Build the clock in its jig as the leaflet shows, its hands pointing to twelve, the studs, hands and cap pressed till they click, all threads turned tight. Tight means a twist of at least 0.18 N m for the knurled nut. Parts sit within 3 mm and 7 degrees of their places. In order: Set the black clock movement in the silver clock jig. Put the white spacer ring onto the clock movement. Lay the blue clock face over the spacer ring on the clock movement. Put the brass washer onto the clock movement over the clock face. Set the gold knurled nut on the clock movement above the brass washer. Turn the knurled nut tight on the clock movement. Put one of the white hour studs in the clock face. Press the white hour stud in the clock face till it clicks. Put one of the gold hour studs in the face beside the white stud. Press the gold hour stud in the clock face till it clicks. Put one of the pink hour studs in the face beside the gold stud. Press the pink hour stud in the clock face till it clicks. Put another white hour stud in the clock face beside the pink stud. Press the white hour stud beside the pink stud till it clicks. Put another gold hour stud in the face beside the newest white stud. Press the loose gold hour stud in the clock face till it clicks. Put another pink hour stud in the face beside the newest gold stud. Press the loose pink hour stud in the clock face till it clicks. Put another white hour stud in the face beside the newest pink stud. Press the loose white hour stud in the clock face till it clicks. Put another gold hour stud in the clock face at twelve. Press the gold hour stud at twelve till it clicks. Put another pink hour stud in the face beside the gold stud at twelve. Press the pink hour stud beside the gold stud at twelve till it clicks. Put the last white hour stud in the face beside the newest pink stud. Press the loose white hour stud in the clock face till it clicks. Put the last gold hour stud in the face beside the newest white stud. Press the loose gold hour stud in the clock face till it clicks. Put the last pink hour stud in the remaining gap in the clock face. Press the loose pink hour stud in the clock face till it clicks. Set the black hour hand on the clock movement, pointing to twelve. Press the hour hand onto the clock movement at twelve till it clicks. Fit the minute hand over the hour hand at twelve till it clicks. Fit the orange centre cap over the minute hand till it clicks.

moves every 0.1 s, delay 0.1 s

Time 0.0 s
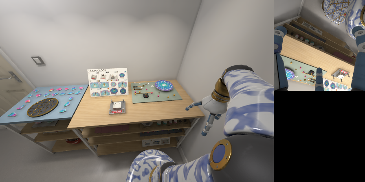C540 R582603320499600500401499490142t500418647i571541647m429541647e534535256

hold
R499493498
R496483496
R489482488
R481488479
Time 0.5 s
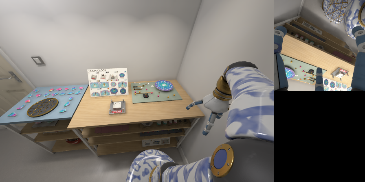C540 R581598319499600500401499490142t500418647i571541647m429541647e534536255

R483495480
R491499490
hold
hold
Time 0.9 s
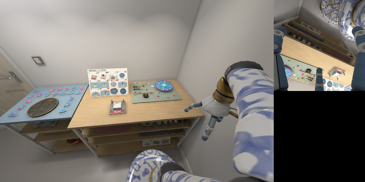C540 R576596313500600501401500490142t500418647i571541647m429541647e531537246

hold
B502498500
B508493500
R501500501 B516487500
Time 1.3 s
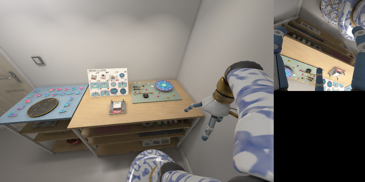C540 R576596313499600501401499490142t500418647i571541647m429541647e531537246

B525480500
B531474500
B537469500
B542465500
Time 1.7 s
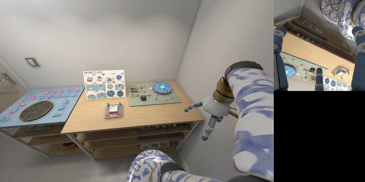C540 R576596313499600500401499490142t500418647i571541647m429541647e530537244

B547461500
B549459500
B549459501
B548460501
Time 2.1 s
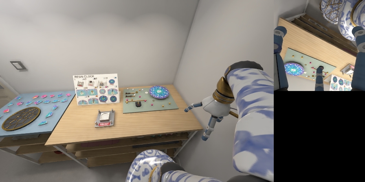C540 R576597313499600500401499490142t500418647i571541647m429541647e529537243

B547461500
B544464500
B538468500
B533473500
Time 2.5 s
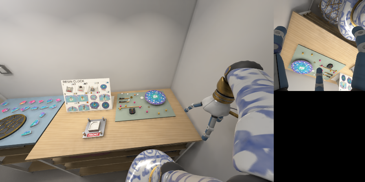C540 R576597313499600500401499490142t500418647i571541647m429541647e529537243

B527478500
B518485500
B510492500
hold
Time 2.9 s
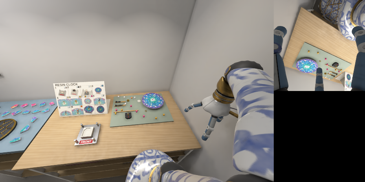C540 R576597313499600500401499490142t500418647i571541647m429541647e530537245

hold
hold
hold
hold
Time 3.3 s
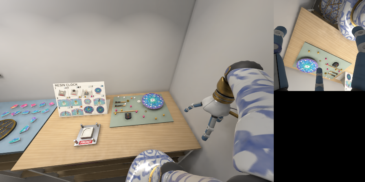C540 R576596313499600500401499490142t500418647i571541647m429541647e531537246

hold
hold
R496491502500502500500t500505500i496498500m504498500
R492483505500505500500t500510500i491495500m509495500
R485490510500510500500t500511500i490494500m510494500
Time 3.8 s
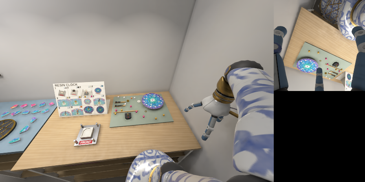C540 R575595313499600500400499491142t500419647i570540647m430540647e531537246

R480503513500515500500t500510500i491495500m509495500
R477509515500518500500t500507500i491495500m509495500
R475511515500518500500t500506500i491495500m509495500
R475512516500518501500t500505500i491495500m509495500
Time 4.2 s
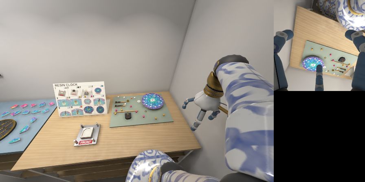C540 R568594318500600500401500511117t500433647i558533647m442533647e530537247

R475512516501518501500t500506500i491495500m509495500
R476511515501517500500t500507500i491494500m509495500
R475512515501518500500t500508500i491494500m509494500
R475512516500518501500t500508500i490494500m510494500
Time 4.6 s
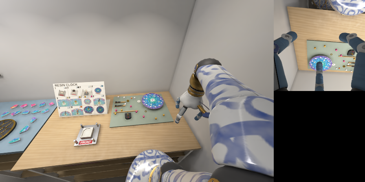C540 R557599325500600500407500536095t500440647i547527647m453527647e529537249

R475512515500518501500t500508500i490494500m510494500
R475512515501518501500t500508500i489494500m511494500
R475512515501518500500t500508500i489494500m511494500
R476513516500517500500t500511500i489494500m511494500
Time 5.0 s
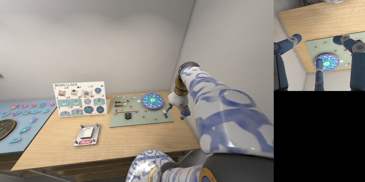C540 R546605331500600500420500560071t500450647i535520647m465520647e529536252

R477513515500517501500t500512499i488494499m511493499
R477513514501518501500t500513499i494497499m506497499
R476513515501518501500t500513500i495497500m505497500
R476514515501518501500t500512500
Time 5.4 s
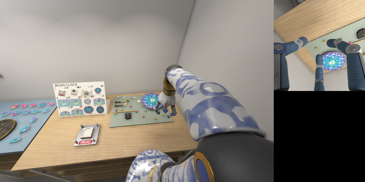C540 R536610338500600500438500579043t500464646i522513647m477513647e529535258

R477514515501518500500t500503499i494496498m507496498
R477515514500518500500t500516493i477486487m523487487
R476515514500518501500t500502500i498499500m502499500
R477515515501517501500t500511496i489494494m511494494
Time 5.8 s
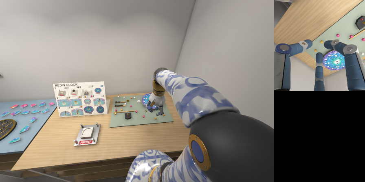C540 R525617345500600500465501593011t500480643i509505641m491505641e531535268

R477515514501517500500t500495504i512507506m488507506
R477516514500518500500
R477517514500518501500
R477517514501518501500
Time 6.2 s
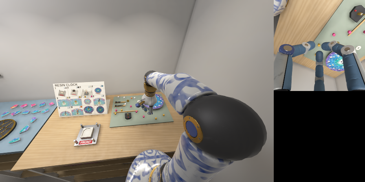C540 R516623350501600500487501599021t500479646i515509645m485509645e532535275

R478517514501518501500
R478517514501518500500
R478517514500518500500
R477518513500518501500
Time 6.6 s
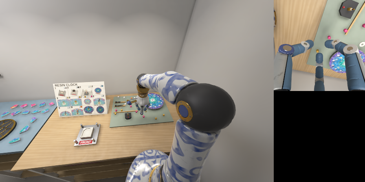C540 R507631356500600500513500599029t500477647i519511647m480511647e532537286

R478518513501518501500
R478518513501518500500e497509525
R478517513501518500500
R478518514501518501500
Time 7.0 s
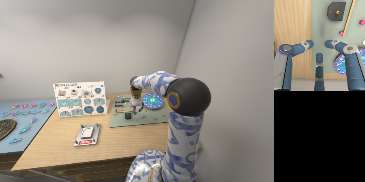C540 R497638362500600500539500592029t500477647i519511647m480511647e531541297

R478517513500517501500
R478517513500518500500
R478518514501518500500
R478518514501518500500
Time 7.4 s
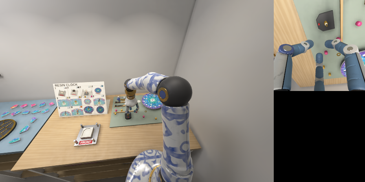C540 R487646367500600499562500579029t500477647i520511647m480511647e526546307

R480516513501517500500
R487511508500510500500
hold
R500499499501501501500
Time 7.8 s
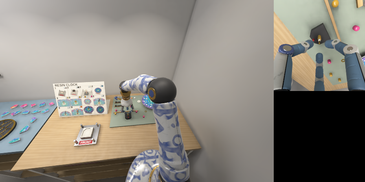C540 R480653372501600499578500563029t500477647i520511647m480511647e520552314

hold
hold
R500502501500499500500
R500506501
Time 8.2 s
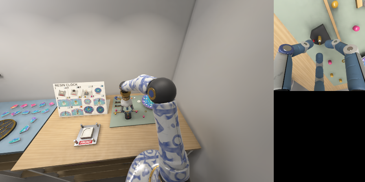C540 R479653372500600500578500562029t500477647i520511647m480511647e520552314

R500514500
R500521500
R501524500
R501523500
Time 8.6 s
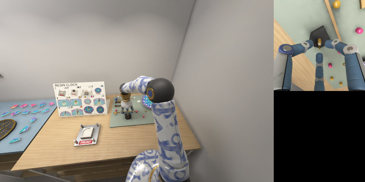C540 R479660373500600500578500563029t500477647i520511647m480511647e519554317

R500514499
hold
R500500500
Rt500504500i497499500m502498500
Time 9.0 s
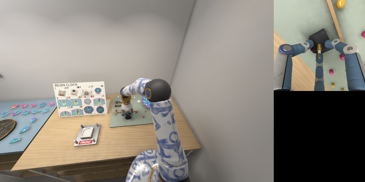C540 R480665373500600500578500563030t500477647i520511647m480511647e518556319

R500500500t500506500i496497500m504497500
Rt500506500i495497500m504497500
Rt500506500i495497500m505498500
Rt500506500i495497500m505498500
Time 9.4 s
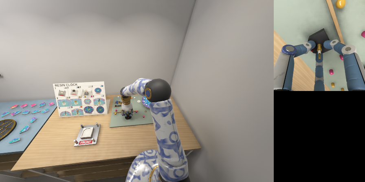C540 R480665373500600500578500563021t500482647i516509647m483509647e518556319

Rt500506500i495497500m505498500
Rt500506500i495497500m505497500
Rt500506500i495497500m505497500
Ri495497500m505497500
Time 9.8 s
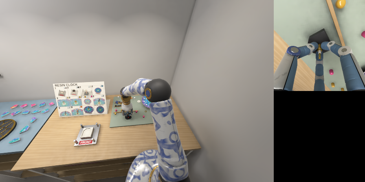C540 R480665373500600500578500563008t500489647i511506647m489507647e518556319

Rt500505497i494497496m505497496
Rt500511493i486492491m513492491
Rt500516490i480489485m520488486
Rt500516490i480488485m520488486
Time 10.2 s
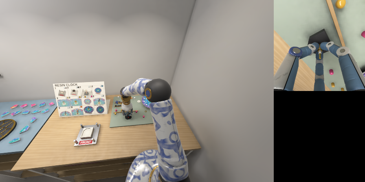C540 R480665373500600500578500563005t500491647i509505647m490506647e518556319

hold
Rt500515491i480489486
Rm520489486
hold
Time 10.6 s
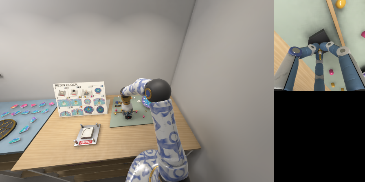C540 R480665373500600500578500563003t500492646i509505646m490506646e518556319

R500497500
R497486498500498500500
R492476496500494500500
R483476491500480500500
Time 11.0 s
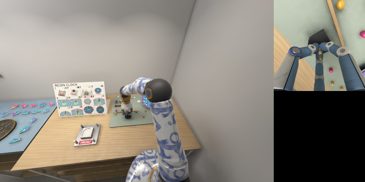C540 R479661372500600500576500565003t500492646i509505646m490506646e519555318

R474482486500465500500
R468487482500457500500e498500499
R466489481500456500500e497503502
R465491482500457500500
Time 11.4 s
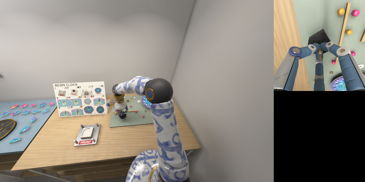C540 R467654366500600500535499594003t500492646i509505646m490506646e518553315

R465491481500456500500
R465492481499457500500
R465493481499457500500
R465494481500457500500
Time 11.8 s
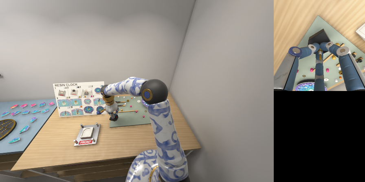C540 R452650358500600500471500596003t500492646i509505646m490506646e515555316

R466495481500457500500t500514492i480490487m521489486
R465496480500456501500
R465498481500457501500e485514510
R464499480500456500500
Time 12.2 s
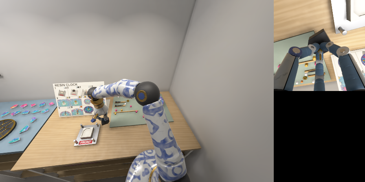C540 R437648349500600500419500559003t500492646i509505646m490506646e509558318

R464500480500456500500
R464501481500457500500
R464501480500456501500i479491486
R464502480500456501500
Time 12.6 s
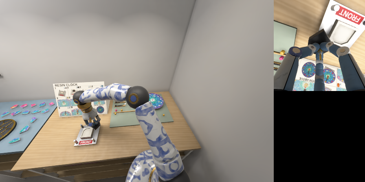C540 R422648341500600500400500498003t500492646i509505646m490506646e500566322

R466503481500458500500
R473509485500467500500
R482514490501477501500e486516502
R492510495501489501500
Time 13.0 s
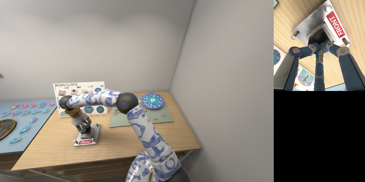C540 R409651334501600500416500446003t500492646i509505646m490506646e489575322

R498503499500497500500
hold
hold
R503502500502502505500
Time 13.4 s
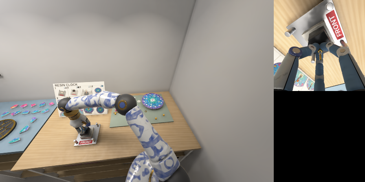C540 R408653333500600500419500441003t500492646i509505646m490506646e487577322

R505505500504503508500
R505505500503503506500
R502504500
R501502499
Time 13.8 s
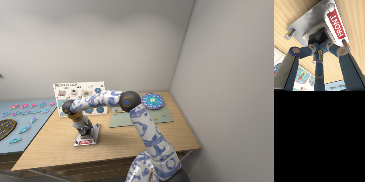C540 R409655333493600504417496444003t500492646i509505646m490506646e492574323

R502501498499500500500
R502501499498500498500
R500502501497500496500
R498504502497500496500
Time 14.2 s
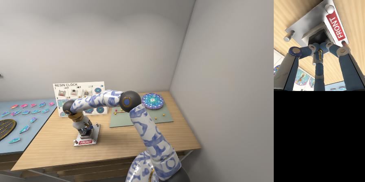C540 R409656333494600502417496444003t500492646i509505646m490506646e492574323

R498505502498500497500
hold
R500501500
hold
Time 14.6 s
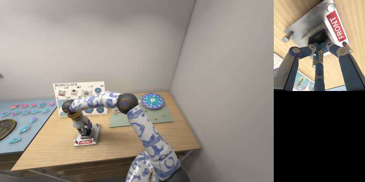C540 R409657333498600499417498444003t500492646i509505646m490506646e489577323

hold
Rt500510495i484493490m516492490
Rt500504498i494498497m506497497
Rt500499500i501500500m499500500
Rt500499500i501500500m499500500
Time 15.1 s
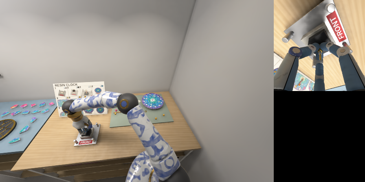C540 R409657333498600499417498444004t500492646i509505647m490506647e489577323

Rt500498500i501501500m499501500
Rt500498499i501501499m499501499
Rt500493499i504503499m495503499
Rt500490500i508505500m492504500
Ri507504500m494503500
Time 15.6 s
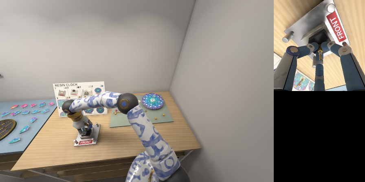C540 R409657333498600499417498444011t500488646i512507646m487508646e489577323

hold
R500498500
R500488500t500499500
R500476500
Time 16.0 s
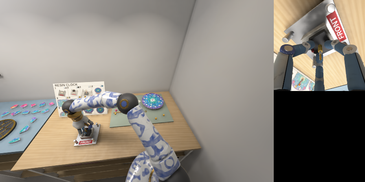C540 R409657333498600499417498444026t500480646i518511646m482511646e489577323

R500470500
R500473500
R500483500
R500493500
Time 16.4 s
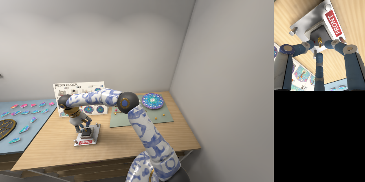C540 R409646333498600500417498444026t500479646i518511646m481511646e490574321

R500499500
hold
Rm500500501
Rt500491503i507504503m493504503
Rt500471506i524514506m476514506
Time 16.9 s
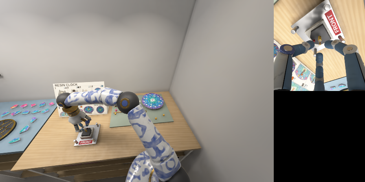C540 R409645333498600499417498444027t500479646i518511646m481511646e490573321

Rt500456504i541524503m459524503
Rt500451497i544525497m456525497
Rt500466494i531518494m469518494
Rm484509495
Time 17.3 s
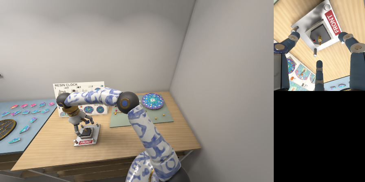C540 R409645333498600499417498444112t500436651i555532651m445532652e490573321

Rt500494498
hold
hold
R506488505499503500500t500510500i496497500m504498500
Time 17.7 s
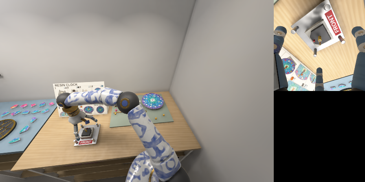C540 R409645333498600499417498444142t500418647i570541647m429541647e490573321

R514479512499507499500t500513500i491495500m508495500
R526485523500513499500t500512500i490494500m509494500e520491507
R535497532500518499500t500508500i490494500m509495500
R540503537499521499500t500506500i490494500m509495499
